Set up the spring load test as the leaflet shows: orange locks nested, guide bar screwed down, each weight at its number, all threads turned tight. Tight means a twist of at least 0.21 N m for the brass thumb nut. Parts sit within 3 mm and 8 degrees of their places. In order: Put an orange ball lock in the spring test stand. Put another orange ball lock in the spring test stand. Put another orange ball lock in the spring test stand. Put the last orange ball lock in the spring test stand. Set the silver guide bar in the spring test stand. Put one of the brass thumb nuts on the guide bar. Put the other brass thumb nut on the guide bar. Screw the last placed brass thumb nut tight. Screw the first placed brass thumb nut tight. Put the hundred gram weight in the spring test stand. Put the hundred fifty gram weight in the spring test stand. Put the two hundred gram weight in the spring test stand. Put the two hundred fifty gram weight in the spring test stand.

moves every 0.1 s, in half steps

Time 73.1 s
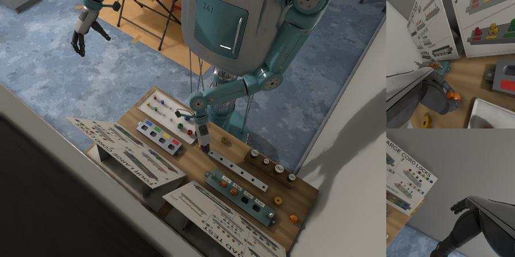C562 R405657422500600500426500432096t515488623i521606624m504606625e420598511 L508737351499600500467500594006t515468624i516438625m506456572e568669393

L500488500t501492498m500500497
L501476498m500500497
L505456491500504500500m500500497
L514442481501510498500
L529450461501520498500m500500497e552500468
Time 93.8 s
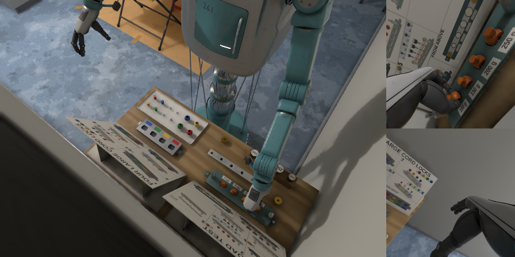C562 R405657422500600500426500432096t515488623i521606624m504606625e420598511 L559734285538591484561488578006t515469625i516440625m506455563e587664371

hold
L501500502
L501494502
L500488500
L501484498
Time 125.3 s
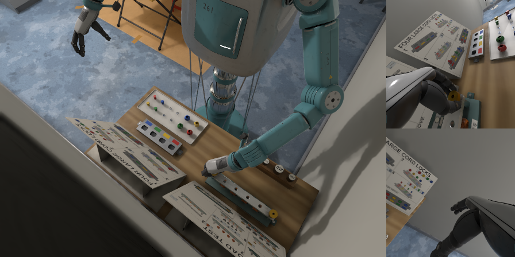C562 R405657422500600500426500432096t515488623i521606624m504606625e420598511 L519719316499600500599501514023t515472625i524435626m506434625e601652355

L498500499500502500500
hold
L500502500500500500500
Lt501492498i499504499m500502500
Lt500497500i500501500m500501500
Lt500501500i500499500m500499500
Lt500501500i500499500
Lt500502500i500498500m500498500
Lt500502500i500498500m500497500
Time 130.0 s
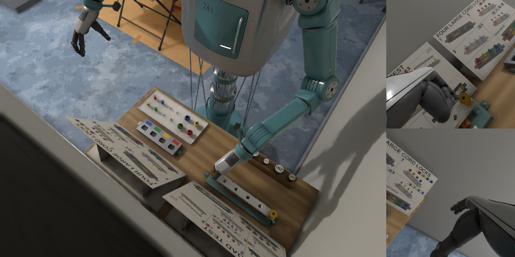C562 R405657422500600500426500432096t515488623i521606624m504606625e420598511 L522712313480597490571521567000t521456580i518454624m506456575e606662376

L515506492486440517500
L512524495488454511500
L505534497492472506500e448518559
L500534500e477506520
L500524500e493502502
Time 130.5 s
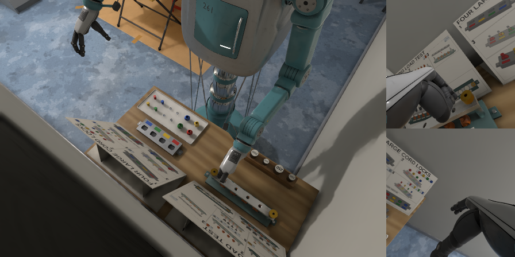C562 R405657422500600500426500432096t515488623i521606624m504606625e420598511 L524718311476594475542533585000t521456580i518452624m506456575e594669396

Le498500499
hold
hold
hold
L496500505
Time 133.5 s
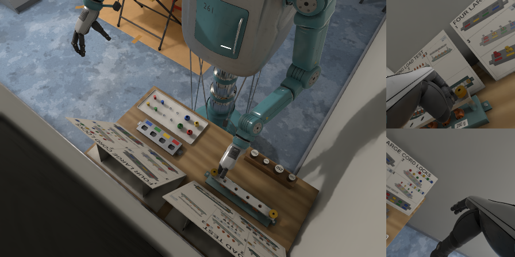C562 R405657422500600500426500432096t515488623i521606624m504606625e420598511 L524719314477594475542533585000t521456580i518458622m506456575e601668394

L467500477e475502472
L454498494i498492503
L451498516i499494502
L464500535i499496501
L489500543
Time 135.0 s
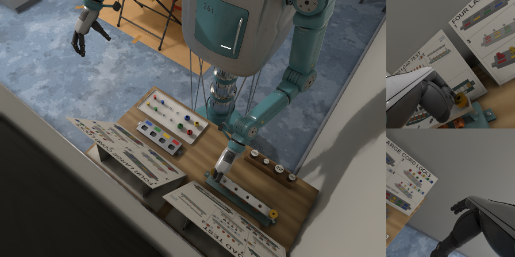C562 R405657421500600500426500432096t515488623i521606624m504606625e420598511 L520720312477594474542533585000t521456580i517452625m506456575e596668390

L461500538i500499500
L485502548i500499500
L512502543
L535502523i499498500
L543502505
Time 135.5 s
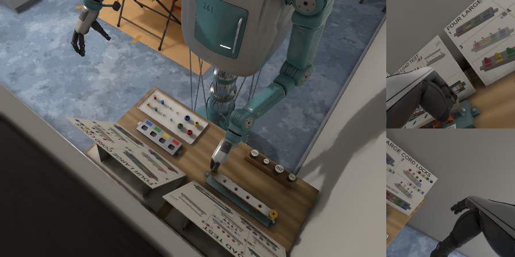C562 R405657422500600500426500432096t515488623i521606624m504606625e420598511 L519719321476594475542533584000t521456580i518455624m506456575e596669398

L543502482i499498501
L533502466i499495502
L511500457i499497501
L492498458i499494502e494498458
L485498473
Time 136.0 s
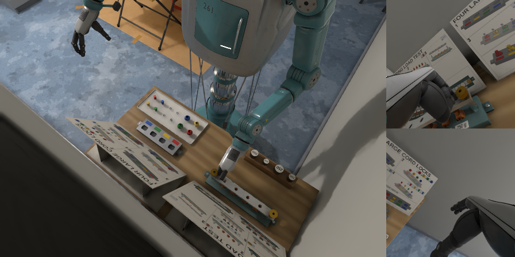C562 R405657422500600500426500432096t515488623i521606624m504606625e420598511 L524720313477594475542533585000t521456580i518455623m506456575e600668392

Li499495502
Li499495502
Li499495501
hold
hold
L479500500
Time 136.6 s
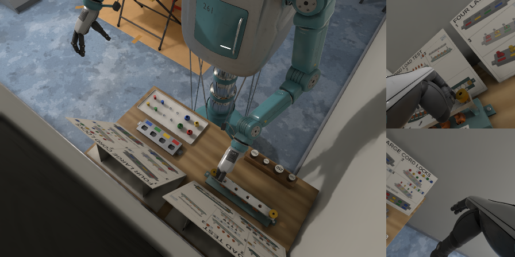C562 R405657422500600500426500432096t515488623i521606624m504606625e420598511 L523720312477594475542533585000t521456580i517451625m506456575e600668390

L461500503
L457500518
L466500536i500499500
L488500545i500501500
L513502540
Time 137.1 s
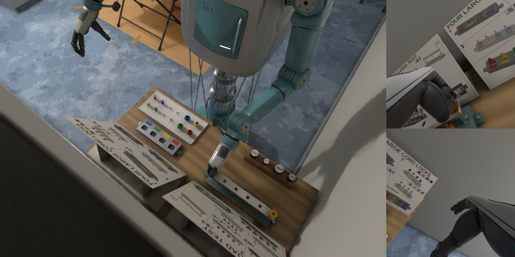C562 R405657422500600500426500432096t515488623i521606624m504606625e420598511 L515720318477594475542533585000t521456580i517450625m506456575e593669394

L533502523
L544502505i500502499
L550502480i500503499
L543504463i499499500
L512502455i499496502
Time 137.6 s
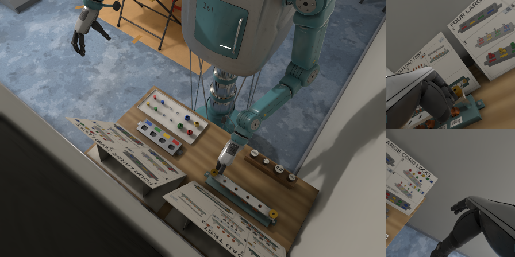C562 R405657422500600500426500432096t515488623i521606624m504606625e420598511 L524720318477594475542533585000t521456580i518456623m506456575e601668395

L488500459
L467500477
L456498495i499496502
L455498518
L467500534i500501500
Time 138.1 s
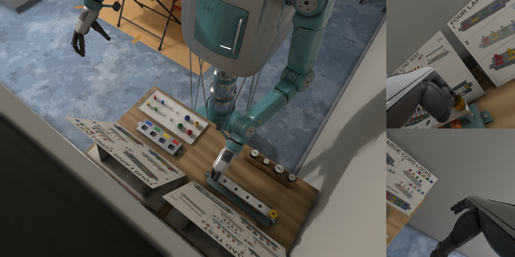C562 R405657421500600500426500432096t515488623i521606624m504606625e420598511 L517720313477594475542533585000t521456580i517448626m506456575e594669391

L489500543i500503499e499502529
L511500539i500504499
L532502525i500503499
L544504505
L551502482i500504499
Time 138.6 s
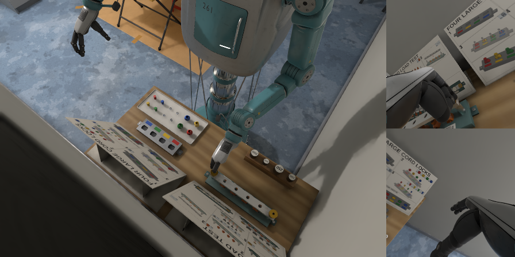C562 R405657422500600500426500432096t515488623i521606624m504606625e420598511 L519720321476594475542533584000t521456580i518455623m506456575e598669397

L540504464i499500500
L512502455i500499500
L488498459i499496501
L467498477i499498501
L455496490
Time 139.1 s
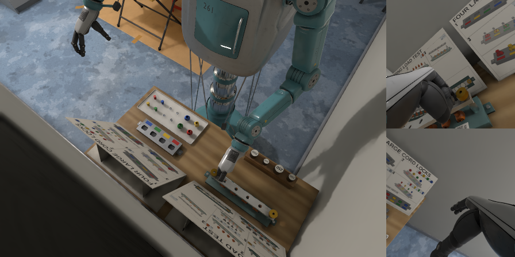C562 R405657422500600500426500432096t515488623i521606624m504606625e420598511 L523720312478594474542533585000t521457581i518457623m506456575e599668390

L460496502i499497501
L475498505i499498501
L492500500
L496500493
L499492491
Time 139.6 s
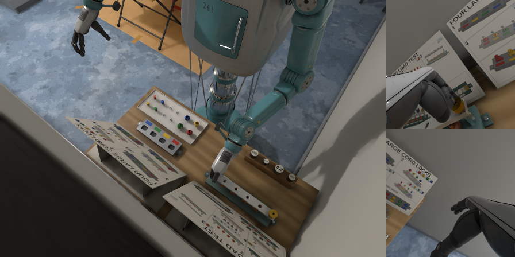C562 R405657422500600500426500432096t515488623i521606624m504606625e420598511 L517720311477594475542533585000t521456580i517452625m506456575e594668389

L499482498i500499500
L499476502i500499500
L501478502i500499500
L502486501
Li500498501
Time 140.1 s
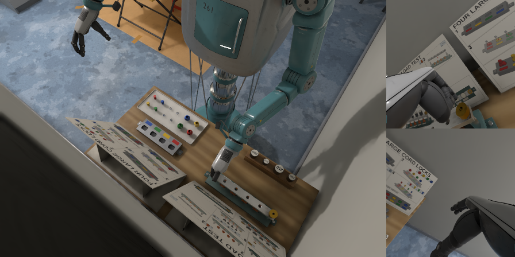C562 R405657422500600500426500432096t515488623i521606624m504606625e420598511 L517715311477594475542533585000t521456580i518454624m506456575e596668388

Li500498501
hold
L500498500
L501488496
L506478494
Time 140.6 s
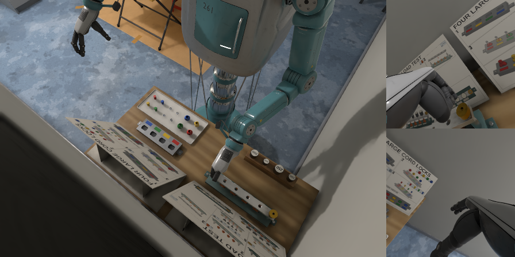C562 R405657422500600500426500432096t515488623i521606624m504606625e420598511 L518714311477594475542533585000t521456580i518452625m506456575e596668388

L524478482
L547488468
L568494454
L585500442e568466456
L593502436e570458450
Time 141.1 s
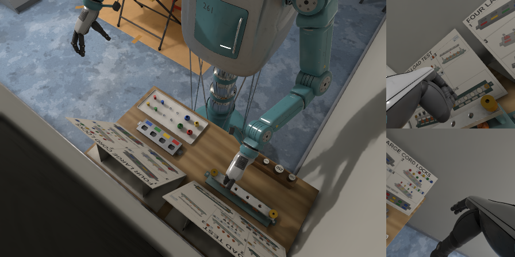C562 R405657422500600500426500432096t515488623i521606624m504606625e420598511 L531711302477594475542533585000t521456580i518452625m506456575e608663381

L595502437
L595500437
L595500437
L593502436
L593502436
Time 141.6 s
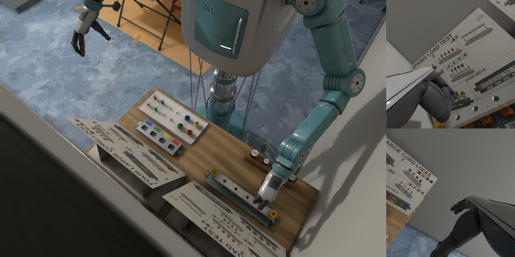C562 R405657422500600500426500432096t515488623i521606624m504606625e420598511 L556711285477594475542533585000t521456580i518452625m506456575e623649368

L588502439
L580504445
L558516459
L537528476
L518534489
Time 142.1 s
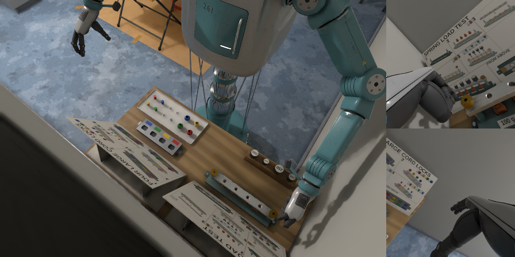C562 R405657422500600500426500432096t515488623i521606624m504606625e420598511 L574715273477594475542533585000t521456580i518452625m506456575e625638357

L506530495
L500518500
hold
hold
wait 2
L494502505
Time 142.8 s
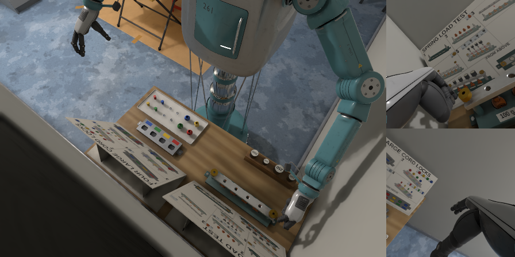C562 R405657422500600500426500432096t515488623i521606624m504606625e420598511 L575719272477594475542533585000t521456580i518452625m506456575e622639356

L488502511
L474500511
L462500507
L456500520
L464500535i500504499
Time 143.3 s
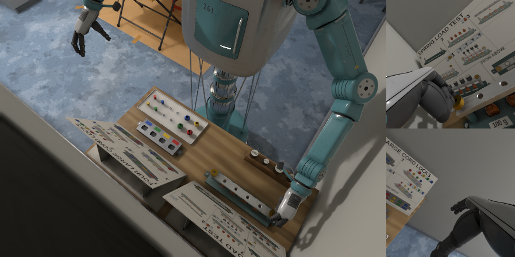C562 R405657421500600500426500432096t515488623i521606624m504606625e420598511 L568719275477594475542533585000t521456580i517449626m506456575e621644359

L489502543
L514500538i500505498
L533500523
L543502505i500503499
L545502482i500503499
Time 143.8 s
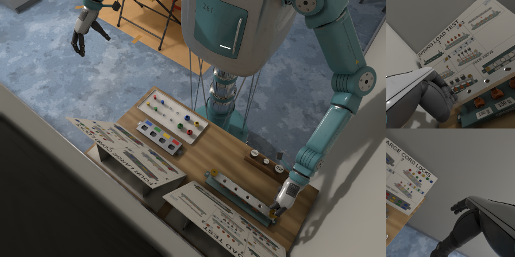C562 R405657422500600500426500432096t515488623i521606624m504606625e420598511 L571719282477594475542533585000t521456580i518455623m506456575e626645367

L533502468i500501500
L510500461i499497501
L489498461
L468498475
L452498492i499494502
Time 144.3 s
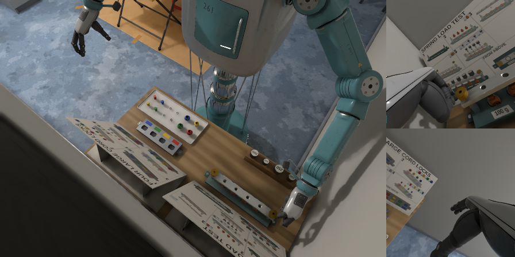C562 R405657422500600500426500432096t515488623i521606624m504606625e420598511 L574719274478594475542533585000t521456580i518456623m506456575e623641358

L447498517i499497501
L457500537i500498501
L488502545i500501500
L513502540i500502499
L532502525
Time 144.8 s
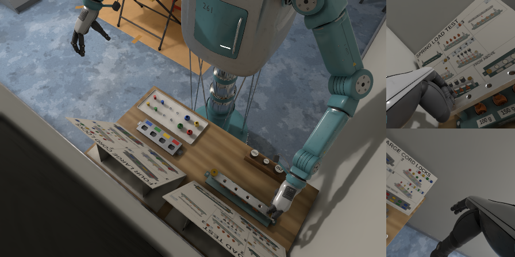C562 R405657422500600500426500432096t515488623i521606624m504606625e420598511 L567719281477594475542533585000t521456580i517449626m506456575e623647365

L544502507i500503499
L545502482
L533502466i500498501
L510500459
L488498459i499497501
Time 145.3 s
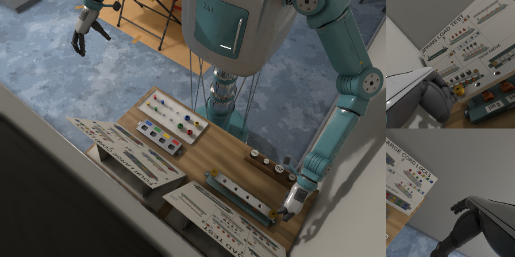C562 R405657422500600500426500432096t515488623i521606624m504606625e420598511 L576720277477594475542533585000t521456580i518457623m506456575e625642361

L466498475i499496501
L452498494i499494502
L447498517
L460500534i500499500
L489502543
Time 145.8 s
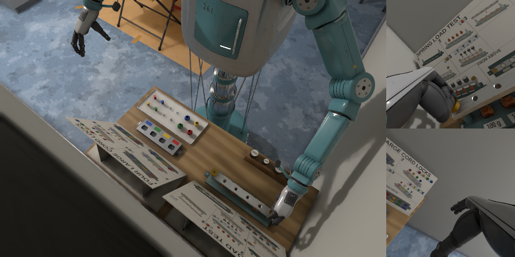C562 R405657422500600500426500432096t515488623i521606624m504606625e420598511 L566719277477594475542533585000t521456580i517449625m506456575e621645361

L514502538i500501500
L531500522
L543502505
L550502482i499503499
L549502463i499502499
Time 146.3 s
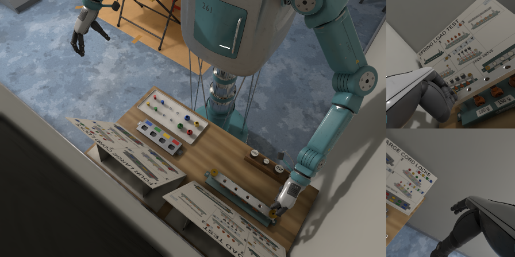C562 R405657422500600500426500432096t515488623i521606624m504606625e420598511 L573719282477594475542533584000t521456580i518455624m506456575e626644365

L516502455i499498501
L488498457i499498501
L466496475
L452496492i499495502
L447498515
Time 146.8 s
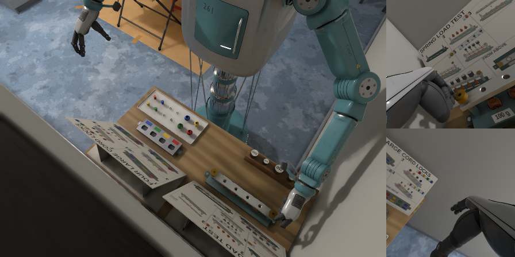C562 R405657421500600500426500432096t515488623i521606624m504606625e420598511 L572720273477594475542533585000t521456580i517450625m506456575e621642358

L460500536i500501500
L489500543
L514500538i500503499
L533502523
L543502505i500502499
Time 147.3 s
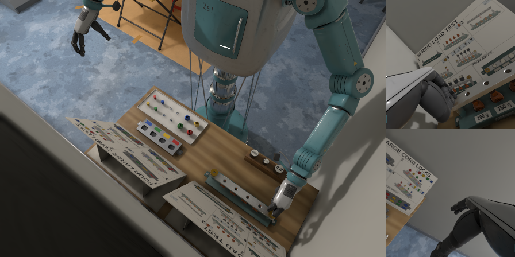C562 R405657422500600500426500432096t515488623i521606624m504606625e420598511 L568719282476594475542533584000t521456580i517452624m506456575e624647366

L547502483
L533502466i500499500
L510500459
L489498461
L487498475
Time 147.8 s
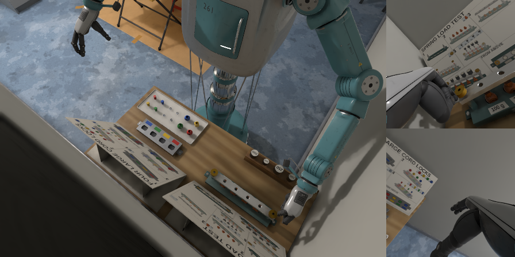C562 R405657422500600500426500432096t515488623i521606624m504606625e420598511 L575720275477594475542533585000t521457581i518457623m506456575e624641359

Li499496502
Li499496502
L494498500i499495502
Li499494502
L481498500i499494502
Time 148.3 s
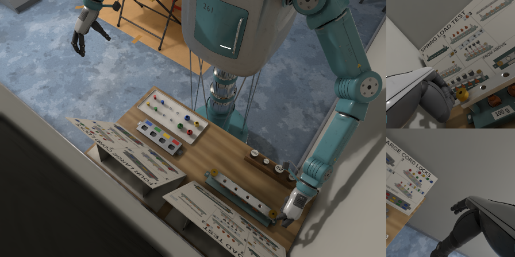C562 R405657422500600500426500432096t515488623i521606624m504606625e420598511 L575720274477594475542533585000t521456580i517452625m506456575e623641358

L462498501
L459500512
L465500527
L484500537
L507500540i500502500
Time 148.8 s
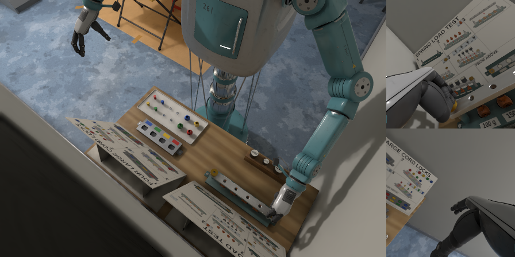C562 R405657422500600500426500432096t515488623i521606624m504606625e420598511 L566719278477594475542533585000t521456580i516447626m506456575e622646363

L527502527i500503499
L543502511i501507498
L549502490i501508498
L550504467i500505498
L521504458i499498501
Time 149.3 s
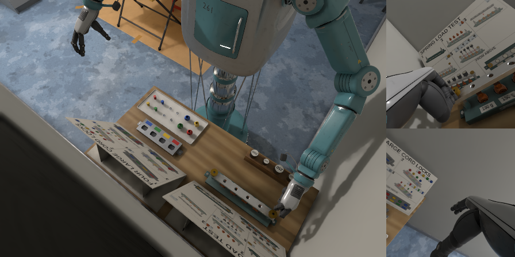C562 R405657422500600500426500432096t515488623i521606624m504606625e420598511 L575720280477594475542533585000t521456580i518457623m506456575e626643364

L497498455
L473496471i499495502
L456496487i499498501
L449498509i499497501
L455500530i500501500
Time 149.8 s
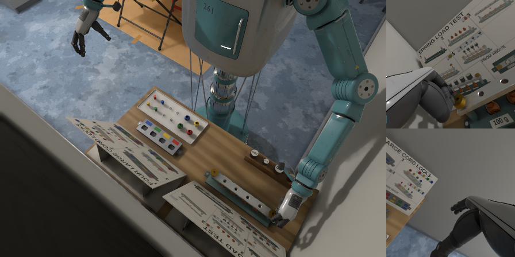C562 R405657421500600500426500432096t515488623i521606624m504606625e420598511 L569720274477594475542533585000t521456580i517449626m506456575e621644359

L481502542
L506502542i500503499
L527500527i500502499
L541500510i500502499
L545500489
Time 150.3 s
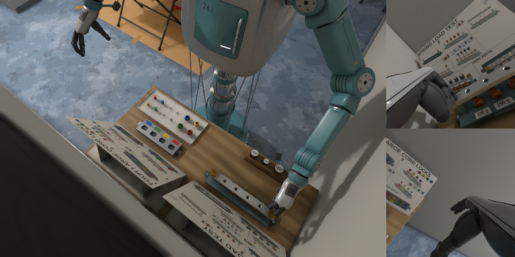C562 R405657422500600500426500432096t515488623i521606624m504606625e420598511 L571720282477594475542533585000t521456580i518455623m506456575e625646366

L536500471i499497501
L516502463i500498501
L494498458i500498501
L487498469i499497501
Li499495502
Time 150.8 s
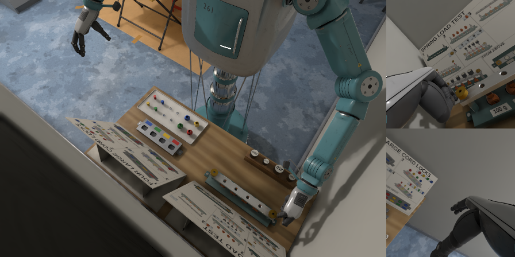C562 R405657422500600500426500432096t515488623i521606624m504606625e420598511 L575720274477594475542533585000t521456580i518457623m506456575e623641358

Li499495502
Li499495502
Li499495502
L481500500
L465500500
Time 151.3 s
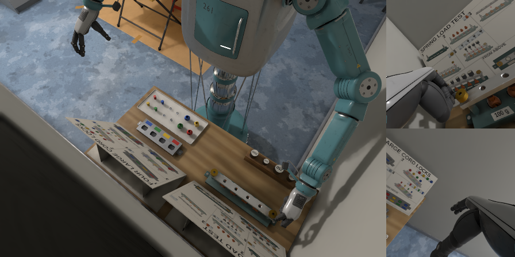C562 R405657422500600500426500432096t515488623i521606624m504606625e420598511 L573720274477594475542533585000t521456580i517450625m506456575e622642358

L457500512
L462500530i500501500
L484500539i500502499
L509500540i500503499
L527502527i500501500
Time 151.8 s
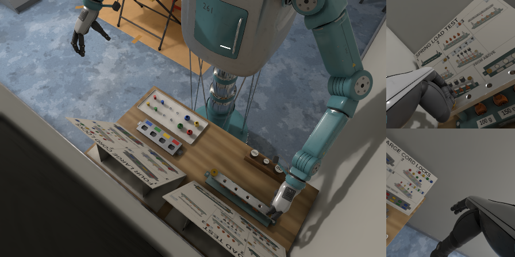C562 R405657422500600500426500432096t515488623i521606624m504606625e420598511 L567719280477594475542533585000t521456580i516448626m506456575e623647365

L542504513
L550502488i500502499
L545502468i500501500
L519500458
L495498456i500498501
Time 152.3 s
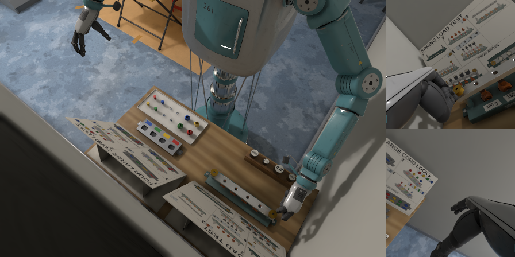C562 R405657422500600500426500432096t515488623i521606624m504606625e420598511 L576720278477594475542533585000t521456580i518457623m506456575e625642362

L474498469i499496502
L457496485i499494502
L447498509i499494502
L451500531i500499500
L481500542i499500500
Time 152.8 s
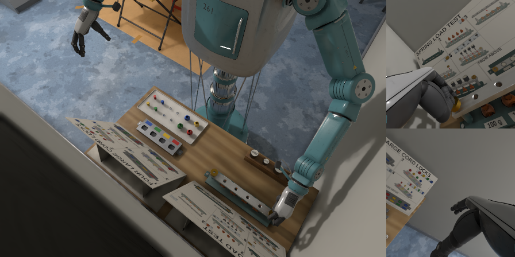C562 R405657421500600500426500432096t515488623i521606624m504606625e420598511 L567720276477594475542533585000t521456580i517449625m506456575e621645360

L507500540i500501500
L528502525
L541502510i500502499
L549502492i500504499
L553502470i500506498
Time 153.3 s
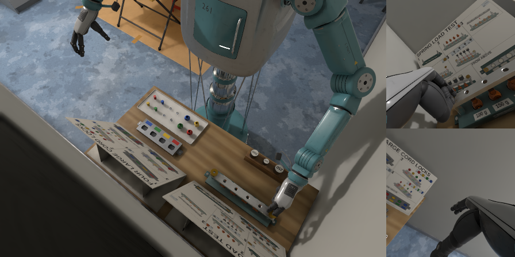C562 R404658422500600500426500432096t515488623i521606624m504606625e420598512 L568720283475593475543534584000t521456580i518444627m506456575e625645365

L549502455i499508498
L540504443i498507498
L506504495500500500500i498505498 B500500500
L513506506500500500500i499503499
Li499503499
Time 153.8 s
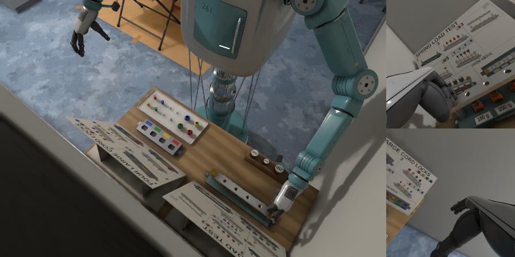C562 R405657422500600500426500432096t515488623i521606624m504606625e420598511 L567720281471593476544535583000t521456580i518454624m506456575e624644362

hold
hold
Li499501500
L509502497
Li499499500
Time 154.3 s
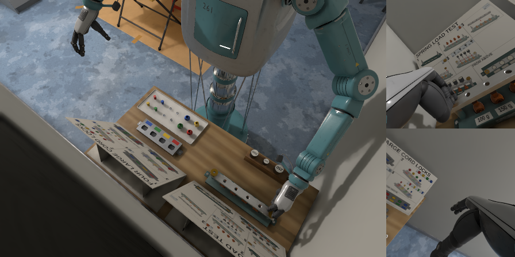C562 R405657422500600500426500432096t515488623i521606624m504606625e420598512 L567720281472593476544535583000t521456580i518455624m506456575e624644362

L507502498
L505502497
L502500499i498498501
L500500500501498498500
L494498505501496496500
